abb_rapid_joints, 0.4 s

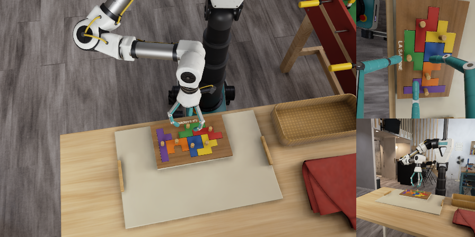R joints 38 48 -68 135 46 -96 93, 405 -139 100, 12 2 -99, 95 -28 11, 64, tips 0 -40 200, 33 19 200, -33 19 200. Torso joints 452. Base. Camera 960 -214 1199, -46 3 -89, 1 100 3
MoveAbsJ [37.6,47.7,-67.8,135.1,45.7,-96.4,93.0], vmax, fine, tool0;
g_MoveTo 64.3;
Set_thumb [0.0,-39.6,199.9];
Set_index [32.7,19.3,199.6];
Set_middle [-32.9,19.2,199.6];
Set_torso [452.5];
Set_base [0.0,0.0,0.0];

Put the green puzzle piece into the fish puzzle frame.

MoveAbsJ [28.1,62.0,-63.7,143.3,28.9,-73.2,93.1], vmax, fine, tool0;
g_MoveTo 67.2;
Set_thumb [0.0,-40.0,199.3];
Set_index [34.4,20.4,199.6];
Set_middle [-34.4,20.3,199.6];
Set_base [0.0,0.2,0.0];
